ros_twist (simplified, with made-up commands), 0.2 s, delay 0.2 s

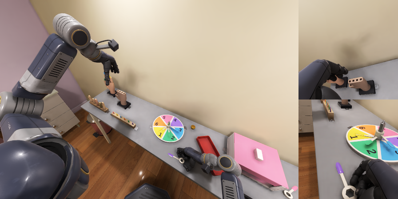R 334 -97 -3, -32 38 -87, 77 64 0, 24, tips 17 20 106, 17 73 107, 6 44 74, -10 40 66, -22 39 60. L 485 337 395, 0 0 -100, -99 -16 0, 96, tips 15 12 123, 21 -106 124, 4 -106 125, -13 -107 122, -28 -104 102. Base. Camera 111 26 655, 70 22 -68, 30 -95 0

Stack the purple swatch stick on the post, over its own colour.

right_twist: {linear: {x: 0.000, y: 0.000, z: 0.000}, angular: {x: 0.00, y: 0.00, z: 0.00}}
right_gripper: {position: 0.014}
right_thumb: {thumb_x: 0.003, thumb_y: 0.005, thumb_z: -0.001}
right_index: {index_x: 0.006, index_y: -0.017, index_z: 0.000}
right_middle: {middle_x: 0.000, middle_y: 0.000, middle_z: 0.000}
right_ring: {ring_x: 0.000, ring_y: 0.000, ring_z: 0.000}
right_little: {little_x: 0.000, little_y: 0.000, little_z: 0.000}
left_twist: {linear: {x: 0.000, y: 0.000, z: 0.000}, angular: {x: 0.00, y: 0.00, z: 0.00}}
left_gripper: {position: 0.096}
left_thumb: {thumb_x: 0.000, thumb_y: 0.000, thumb_z: 0.000}
left_index: {index_x: 0.000, index_y: 0.000, index_z: 0.000}
left_middle: {middle_x: 0.000, middle_y: 0.000, middle_z: 0.000}
left_ring: {ring_x: 0.000, ring_y: 0.000, ring_z: 0.000}
left_little: {little_x: 0.000, little_y: 0.000, little_z: 0.000}
cmd_vel: {linear: {x: 0.000, y: 0.000}, angular: {z: 0.00}}
